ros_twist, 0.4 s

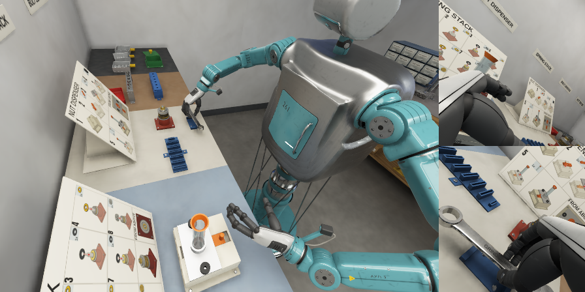R 401 -375 52, 0 1 -100, 99 14 0, 15, tips 15 32 123, 20 62 125, 4 62 125. L 394 223 155, 3 -100 -6, -98 -2 -21, 96, tips 15 12 123, 21 -106 124, 4 -106 125. Base. Camera 616 441 641, -32 -65 -69, -93 35 10

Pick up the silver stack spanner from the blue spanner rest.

right_twist: {linear: {x: -0.001, y: -0.004, z: 0.073}, angular: {x: 0.02, y: -0.02, z: 0.70}}
right_gripper: {position: 0.000}
right_thumb: {thumb_x: 0.000, thumb_y: 0.000, thumb_z: 0.000}
right_index: {index_x: 0.000, index_y: 0.000, index_z: 0.000}
right_middle: {middle_x: 0.000, middle_y: 0.000, middle_z: 0.000}
left_twist: {linear: {x: 0.000, y: 0.000, z: 0.000}, angular: {x: 0.00, y: 0.00, z: 0.00}}
left_gripper: {position: 0.096}
left_thumb: {thumb_x: 0.000, thumb_y: 0.000, thumb_z: 0.000}
left_index: {index_x: 0.000, index_y: 0.000, index_z: 0.000}
left_middle: {middle_x: 0.000, middle_y: 0.000, middle_z: 0.000}
cmd_vel: {linear: {x: 0.000, y: 0.000}, angular: {z: 0.000}}
